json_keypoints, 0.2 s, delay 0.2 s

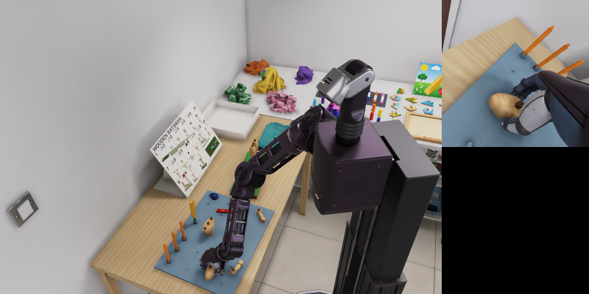R 462 -97 30, 0 0 -100, 85 -53 0, 31, tips 13 18 104, 20 62 105, 5 62 105, -8 34 56, -18 33 50. Base. Camera 392 758 1335, -1 -77 -63, -99 8 -8
{"arm": {"points": [461.6, -97.1, 149.5, 440.3, -83.4, 29.5, 483.5, -110.6, 29.6], "thumb": [12.7, 18.0, 104.2], "index": [20.1, 61.6, 105.4], "middle": [5.1, 61.7, 105.1], "ring": [-8.3, 33.6, 55.7], "little": [-17.6, 32.5, 49.7]}, "base": [0.0, 0.0, 0.000]}

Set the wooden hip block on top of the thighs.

{"arm": {"points": [461.6, -97.2, 149.5, 447.8, -88.2, 29.5, 475.9, -105.9, 29.5], "thumb": [14.7, 38.8, 98.4], "index": [18.9, 52.0, 103.2], "middle": [5.2, 53.4, 102.2], "ring": [-8.3, 33.7, 52.9], "little": [-17.2, 32.5, 47.5]}, "base": [-0.1, 0.0, 0.000]}
